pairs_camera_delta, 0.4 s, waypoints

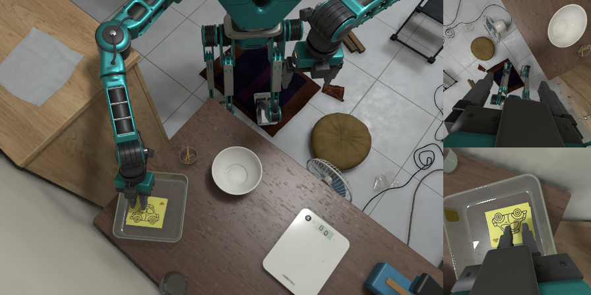R -242 164 980, -7 71 70, -99 -14 5, 22. L 208 -167 820, 0 34 94, -100 8 -3, 94. Camera 1024, 0 -34 -94

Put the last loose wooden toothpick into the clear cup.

R: position x=-12 y=-13 z=+18 rotation rx=+3.3 ry=+0.6 rz=+0.2
